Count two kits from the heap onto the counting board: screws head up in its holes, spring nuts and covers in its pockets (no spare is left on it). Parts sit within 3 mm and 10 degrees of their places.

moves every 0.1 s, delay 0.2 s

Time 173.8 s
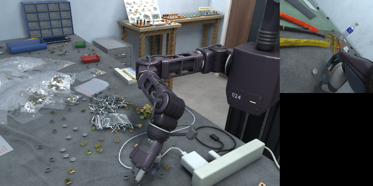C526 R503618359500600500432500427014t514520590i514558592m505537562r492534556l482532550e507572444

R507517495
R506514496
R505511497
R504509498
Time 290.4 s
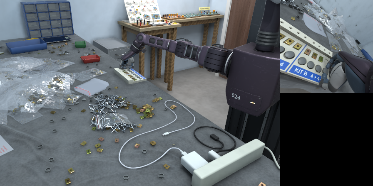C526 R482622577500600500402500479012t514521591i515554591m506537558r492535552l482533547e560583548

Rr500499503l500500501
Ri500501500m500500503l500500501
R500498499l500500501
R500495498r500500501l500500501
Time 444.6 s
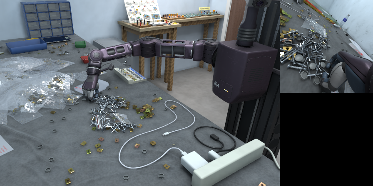C526 R448626486507600499475500403005t514527591i515553591m505537562r492533556l482533550e511575531

R498500501t500499500
R499500501
hold
hold
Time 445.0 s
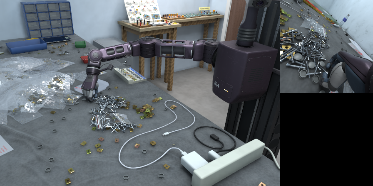C526 R447626487507600499475500403006t515526590i515553591m505537562r492533556l482533550e510576530

hold
Rt500504500i500496500
hold
Ri500496500
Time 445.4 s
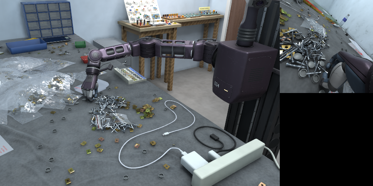C526 R447626487507600499475500403005t514527590i515552591m505537562r492533556l482533550e510576530

Rt500503500i500496500
Ri500496500
Rt500502500i500496500
Rt500503500i500496500
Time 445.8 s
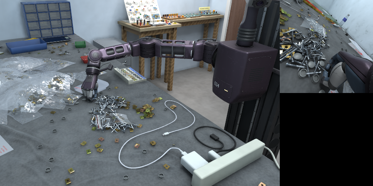C526 R447626487507600499475500403000t515531590i515547591m505536562r492533556l482533550e510576530

Rt500503500i500496500
Rt500499500i500500501
R501501500t500501499i500498499r500500499
Rt501503498i501497498m500500498r500500498l500500498
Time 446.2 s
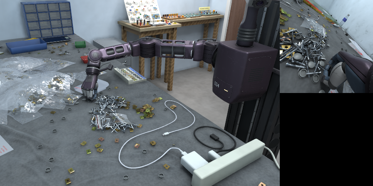C526 R447626487507600499475500403000t514532591i516545592m505536562r492533556l482533550e510576530

Rm500500497r500500497
Ri501497498l500500498
Rt500503499m500500497r500500498l500500498
Ri500497499r500500498
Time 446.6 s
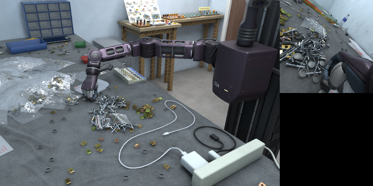C526 R447626487507600499475500403000t515533590i516545591m505536559r492533553l482533548e510576530

Rm500500498l500501499
Rr500501499l500501499
hold
R500497500m500500499r500501499
R498493500l500500499
R496487500m500501499r499501498
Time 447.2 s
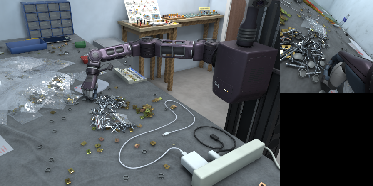C526 R447626487507600499475500403000t515533590i516544591m505536557r492534551l482534546e510576529

R495483500t501504498i501496498m500501498l500501499
R493478502r500501498l500501499
R492477502m500500498l500501499
R495483501
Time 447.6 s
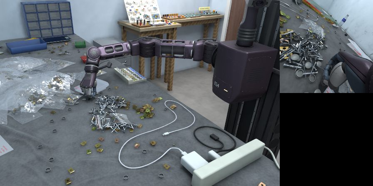C526 R445620488507600499475500403000t515533590i516544591m505538555r491535549l482535545e509574526

R499492500
hold
hold
hold
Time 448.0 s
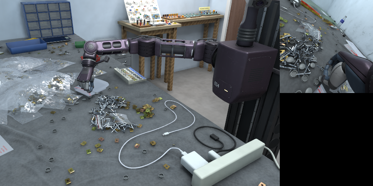C526 R443616488507600499475500403000t515533590i516544591m505537554r492536548l482535544e509572522

R501495499
R502490500500500501500
R503484501501500505500
R506479505502500510500e510483537
